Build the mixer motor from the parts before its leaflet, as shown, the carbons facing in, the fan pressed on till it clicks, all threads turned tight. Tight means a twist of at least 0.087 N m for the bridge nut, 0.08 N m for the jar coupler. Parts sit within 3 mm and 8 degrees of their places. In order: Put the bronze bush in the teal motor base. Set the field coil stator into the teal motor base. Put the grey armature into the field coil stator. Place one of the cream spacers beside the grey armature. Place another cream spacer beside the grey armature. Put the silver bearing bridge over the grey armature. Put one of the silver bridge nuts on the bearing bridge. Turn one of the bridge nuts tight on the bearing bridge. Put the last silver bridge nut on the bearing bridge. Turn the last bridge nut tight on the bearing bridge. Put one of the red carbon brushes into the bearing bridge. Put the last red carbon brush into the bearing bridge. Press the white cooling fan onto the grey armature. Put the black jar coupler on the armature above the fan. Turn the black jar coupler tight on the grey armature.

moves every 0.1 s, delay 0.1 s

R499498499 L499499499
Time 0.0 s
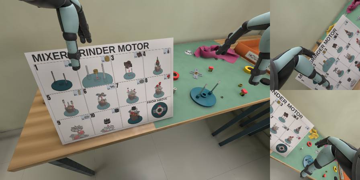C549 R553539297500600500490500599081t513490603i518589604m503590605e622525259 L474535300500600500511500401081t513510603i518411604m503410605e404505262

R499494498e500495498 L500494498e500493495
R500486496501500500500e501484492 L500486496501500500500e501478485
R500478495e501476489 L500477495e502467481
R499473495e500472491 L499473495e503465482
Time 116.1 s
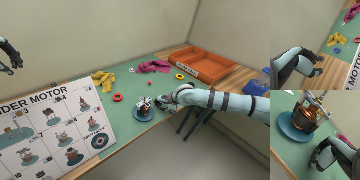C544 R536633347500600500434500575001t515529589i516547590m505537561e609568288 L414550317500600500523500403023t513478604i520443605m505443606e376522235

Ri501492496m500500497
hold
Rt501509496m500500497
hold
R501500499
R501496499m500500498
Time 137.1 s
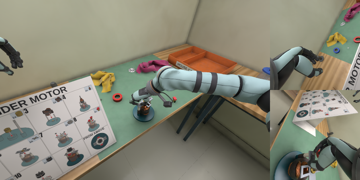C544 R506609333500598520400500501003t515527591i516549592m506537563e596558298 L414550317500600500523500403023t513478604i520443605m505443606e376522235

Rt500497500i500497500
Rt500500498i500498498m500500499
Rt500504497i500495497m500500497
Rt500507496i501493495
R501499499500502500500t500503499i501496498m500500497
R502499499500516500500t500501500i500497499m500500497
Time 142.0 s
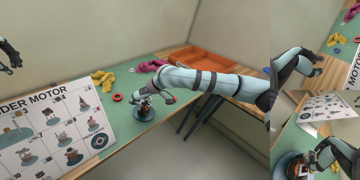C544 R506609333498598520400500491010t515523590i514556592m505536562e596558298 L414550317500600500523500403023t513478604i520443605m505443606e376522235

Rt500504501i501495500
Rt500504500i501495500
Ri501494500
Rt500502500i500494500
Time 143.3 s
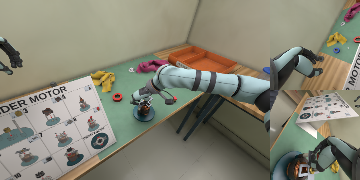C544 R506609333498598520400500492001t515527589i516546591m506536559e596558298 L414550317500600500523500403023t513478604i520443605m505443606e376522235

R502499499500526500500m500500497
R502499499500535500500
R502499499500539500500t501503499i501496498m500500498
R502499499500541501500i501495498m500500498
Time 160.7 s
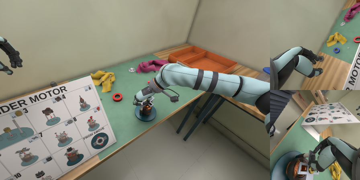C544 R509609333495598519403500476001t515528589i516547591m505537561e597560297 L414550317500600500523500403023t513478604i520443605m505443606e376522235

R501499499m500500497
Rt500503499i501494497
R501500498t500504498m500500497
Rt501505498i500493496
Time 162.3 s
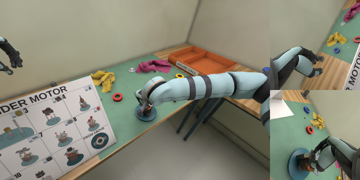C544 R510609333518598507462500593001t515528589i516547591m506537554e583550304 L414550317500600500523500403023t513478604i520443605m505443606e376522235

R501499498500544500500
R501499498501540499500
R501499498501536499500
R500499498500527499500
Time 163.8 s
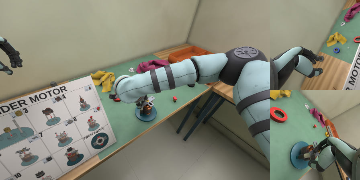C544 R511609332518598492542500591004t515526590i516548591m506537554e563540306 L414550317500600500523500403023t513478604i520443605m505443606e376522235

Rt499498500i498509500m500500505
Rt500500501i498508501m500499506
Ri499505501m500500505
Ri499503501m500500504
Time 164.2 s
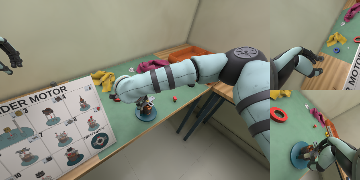C544 R511609332518598492542500591011t514523590i514556591m506537558e563540306 L414550317500600500523500403023t513478604i520443605m505443606e376522235

R502498499
Ri499501501
Ri500500501m500500502
R501499499500491501500i500499500
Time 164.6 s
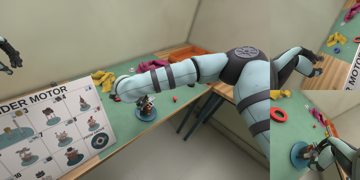C544 R511609332518598492542500591011t515524591i514559592m505536561e563540306 L414550317500600500523500403023t513478604i520443605m505443606e376522235

R501499499500476501500i500498500m499501502
R501499499500464500500m500501500
R501498500500457500500i500498500
R501498499500452500500i500498500m500500499
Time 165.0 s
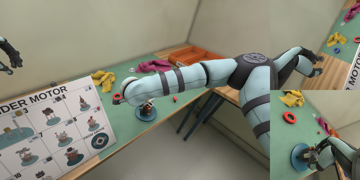C544 R511608332520598498511500599011t515524591i514557592m505537563e572545306 L414550317500600500523500403023t513478604i520443605m505443606e376522235

R500499499500449501500
R500499499500448501500
R501499499500447501500
R500499499500448501500e526502486
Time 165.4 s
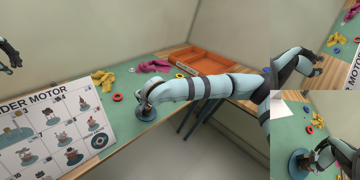C544 R510608333516598513431501573010t515524591i514556592m505537562e594555299 L414550317500600500523500403023t513478604i520443605m505443606e376522235

R500498499500451501500
R500498499500454502500
R500499500500459502500
R499499500500470502500
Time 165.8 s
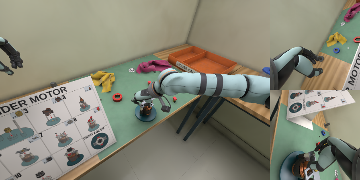C544 R509609333503598520400501508010t515524591i514556592m505537562e598556297 L414550317500600500523500403023t513478604i520443605m505443606e376522235

R499498499500486501500
hold
hold
hold
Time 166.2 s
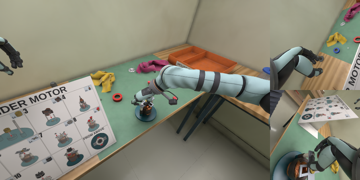C544 R509609333498598520401500489010t515524591i514556592m505537562e598558297 L414550317500600500523500403023t513478604i520443605m505443606e376522235

R502499499t500504500i501494500
R503500498
Ri501494500
Rt500502500i501494500
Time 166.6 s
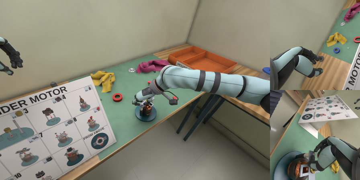C544 R509609333498598520401500489005t515526591i515552592m505537562e598558297 L414550317500600500523500403023t513478604i520443605m505443606e376522235

hold
R502500500t500497500i501494500
Rt500499499i500498499
Rt500503498i500496497m500500499
Rt501507497i501493496m500500497
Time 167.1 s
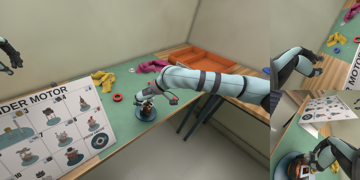C544 R509609333498598520401500489003t515526590i516547592m505537562e598558297 L414550317500600500523500403023t513478604i520443605m505443606e376522235

R502500500500502500500i501493496
R502499500500514500500t501507497i502492496m500500497
R502499500500526500500m500500497
R502500499500534500500i501492496
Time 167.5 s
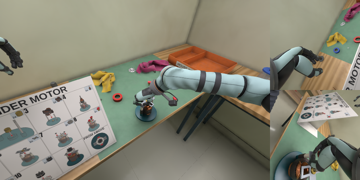C544 R510609333501598520400500503001t515528590i517547591m505537559e599555296 L414550317500600500523500403023t513478604i520443605m505443606e376522235

R502500498500538500500m500500497
R502500499500541500500
R502500500500544501500
R502500500501546501500m500500498
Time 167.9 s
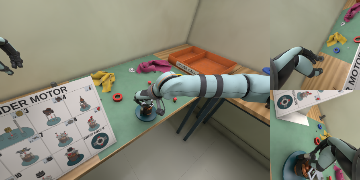C544 R510609333512598515419501559001t515528590i515547592m505537556e595553299 L414550317500600500523500403023t513478604i520443605m505443606e376522235

R502500499501546500500
R502500499500546500500
R502500499500544500500m500501499
R502500498501542499500
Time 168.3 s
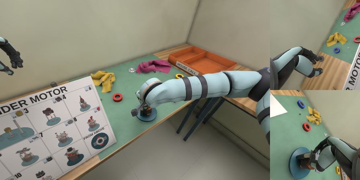C544 R511609333519598504476501597001t515528590i516547591m505537554e580549304 L414550317500600500523500403023t513478604i520443605m505443606e376522235

R502500498501540499500
R501500498500537500500
R501500498500531500500
R501499498500519499500
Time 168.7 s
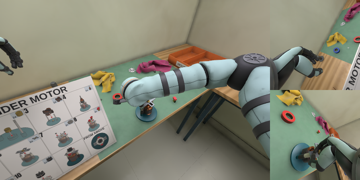C544 R511609332518598493533500594001t515528590i516547591m505538553e566541306 L414550317500600500523500403023t513478604i520443605m505443606e376522235

hold
hold
hold
Rt500503499i501496498
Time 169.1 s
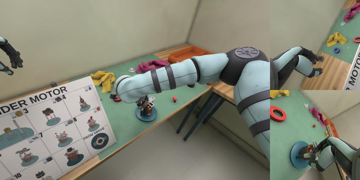C544 R511609332518598491543500590001t515528590i516547591m505538553e563540306 L414550317500600500523500403023t513478604i520443605m505443606e376522235

Rt499500500i500499500
Rt500499500i500501500
Rt500498500i500502500
Rt500497500i499503500
Rt500496500i499503500
Rt500496500i499508500m500499503
Rt500498500i499509500m500499506
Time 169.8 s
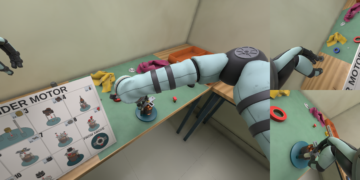C544 R511609332518598491543500590007t515524590i515550591m505538553e563540306 L414550317500600500523500403023t513478604i520443605m505443606e376522235

Rt500500501m500499506
Ri499505501m500500505
Rm500500504
hold
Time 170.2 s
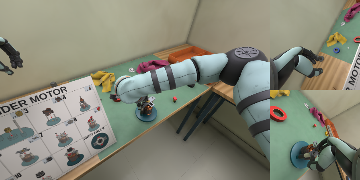C544 R511609332518598491543500590011t515524591i514558591m505536560e563540306 L414550317500600500523500403023t513478604i520443605m505443606e376522235

R501498499i500501501
Ri500500501
R502499500500491501500i500499501m500501501
R502499500500476501500i500498501
R501498499500464500500i500498500
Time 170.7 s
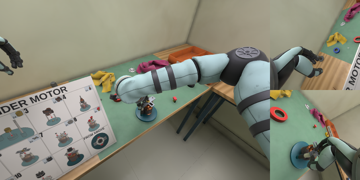C544 R511609332518598492538500593011t515524591i514558592m505536562e565541306 L414550317500600500523500403023t513478604i520443605m505443606e376522235

R501499499500458500500
R501499499500453501500i500498499
R501499499500450501500
R501499499501448501500
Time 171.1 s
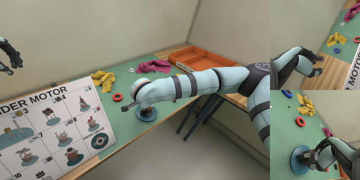C544 R511609333520598504477501597010t515524591i514556592m505537563e582550304 L414550317500600500523500403023t513478604i520443605m505443606e376522235

R501498499501447501500
R501498499500448501500
R501499499500451501500
R500498500500455501500
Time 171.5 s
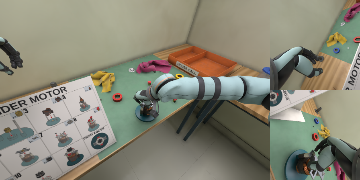C544 R511609333512598517414501551010t515524591i514555592m505537563e597555297 L414550317500600500523500403023t513478604i520443605m505443606e375522235

R500499500500459501500
R500499499500470502500
R500498499500487502500
R500498499500497501500
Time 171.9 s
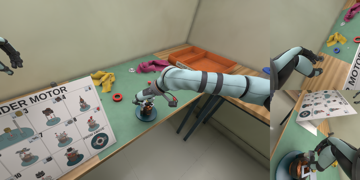C544 R510609333499598520400500495010t515524591i514555592m505537563e599557296 L414550317500600500523500403023t513478604i520443605m505443606e376522235

hold
hold
R501499498t500504500i501495500
R501500498
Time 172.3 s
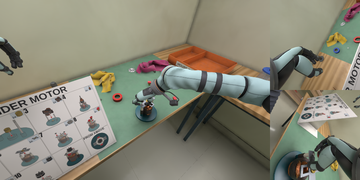C544 R510609333498598520400499492009t515524591i515554592m505537563e599558296 L414550317500600500523500403023t513478604i520443605m505443606e376522235

Ri501495500
R501500499t500502500i500495500
Ri500495500
Rt500502500i500495501
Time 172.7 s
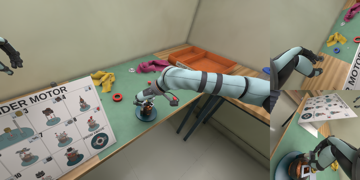C544 R510609333498598520400499492002t515528591i515549591m505537563e599558296 L414550317500600500523500403023t513478604i520443605m505443606e376522235

Rt500503500i500501500
Rt500501499i500499499m500500499
Rt501503497i501496497m500500498
R501500499500503500500t501505496i502492496m500500497
R501499499500516499500t501506497
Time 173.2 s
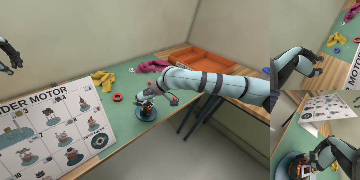C544 R510609333498598520400499494001t515529590i516548591m505537561e599558296 L414550317500600500523500403023t513478604i520443605m505443606e376522235

R502499499500530499500m500500497
R502500498500540500500
R502500499500545501500m500500497
R502500499500549501500
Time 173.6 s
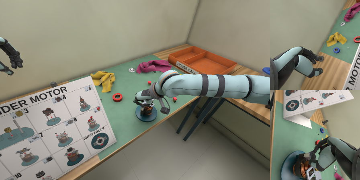C544 R511609333509598518408501540001t515529590i517548591m505537558e599554296 L414550317500600500523500403023t513478604i520443605m505443606e376522235

R502500499500551500500m500500497
R502500499500553500500
R502500499501552500500
R502500499501550499500m500500498e453482515
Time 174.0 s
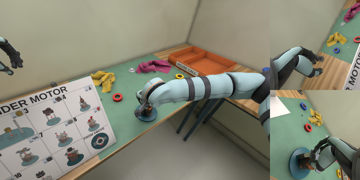C544 R512609333518598506463501593001t515529590i517548591m505537555e589552302 L414550317500600500523500403023t513478604i520443605m505443606e376522235

R502500499500548499500
R502499499500543499500
R502499499501536499500
R502499499501522499500
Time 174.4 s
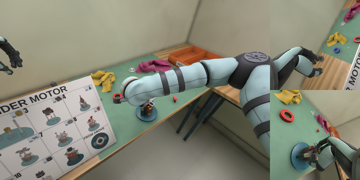C544 R512609332518598493536500593001t515529590i517547591m505537554e567541306 L414550317500600500523500403023t513478604i520443605m505443606e376522235

hold
hold
Rt501505498i500495498
Rt501502499i500498499
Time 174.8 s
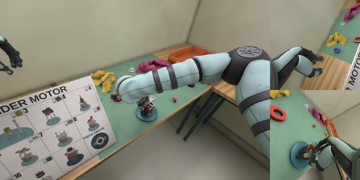C544 R512609332518598492542500591001t515528590i517547591m505537554e564540306 L414550317500600500523500403023t513478604i520443605m505443606e376522235

Rt500499500i500501500
Ri500502500
Rt500498500i500503500
Rt500497500i500503500
Rt500495501i500507501m500500501
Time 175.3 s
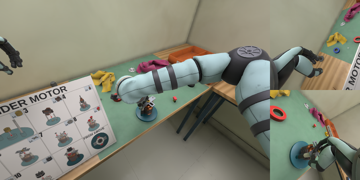C544 R512609332518598492542500591004t515527590i517549591m505537554e564540306 L414550317500600500523500403023t513478604i520443605m505443606e376522235

Rt499495500i498508501m500499505
Ri498508501m500499506
Rt499500500m500499506
Rt500501500i498504501m500500502
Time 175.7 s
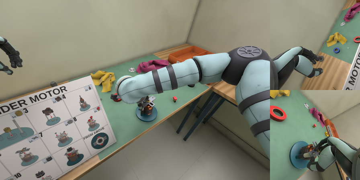C544 R512609332518598492542500591012t514522590i515557591m505536559e564540306 L414550317500600500523500403023t513478604i520443605m505443606e376522235

Rt500502500i497502501m500500503
R502498499
Rm500501503
R501499500500498500500i498500501m500501503
R501499500500485500500i499499500m500502503
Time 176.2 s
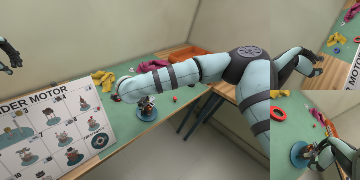C544 R512609332518598492542499591010t514524590i514558592m505535561e565540306 L414550317500600500523500403023t513478604i520443605m505443606e376522235

R501499500500469501500i499498500
R501499499499460501500
R501498499500455500500i499498500m500500499
R501498499500451500500i500498500
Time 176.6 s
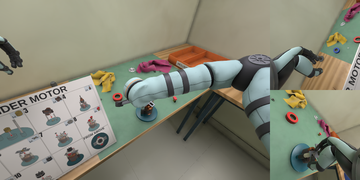C544 R512608332520598501494501600011t514524590i514557592m505537564e580548304 L414550317500600500523500403023t513478604i520443605m505443606e376522235

R500499499500448501500
R500499499500447501500
R500498499500448501500
R500498499500450501500
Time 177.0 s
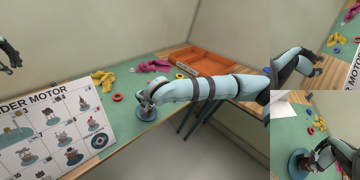C544 R511609332515598514425502567009t514524590i514555592m505537563e596555298 L414550317500600500523500403023t513478604i520443605m505443606e376522235

R500499499500453502500
R500498500500457502500
R500498499500463502500i500499499
R500498499500478502500
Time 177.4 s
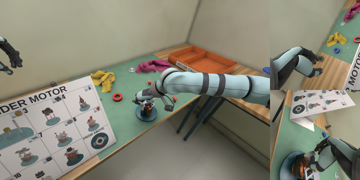C544 R511609332503598520401501511010t514524590i514556592m505537563e600555296 L414550317500600500523500403023t513478604i520443605m505443606e376522235

hold
hold
hold
Rt501504500i501495500
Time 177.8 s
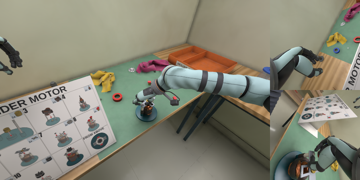C544 R510608332498598520400499491009t514524590i514555592m505537563e599557296 L414550317500600500523500403023t513478604i520443605m505443606e376522235

R500499499
Rt500504500i500495500
Ri500495500
Ri501495500
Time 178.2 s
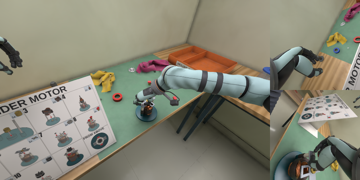C544 R510609332498598520400499491003t515528590i515550592m505537563e599557296 L414550317500600500523500403023t513478604i520443605m505443606e376522235

Rt500497500i501495500
Rt500498500i500499500
Rt500502499i500497498m500500499
Rt501506497i501495496m500500497
Rt501507497i501494496
Rm500500497
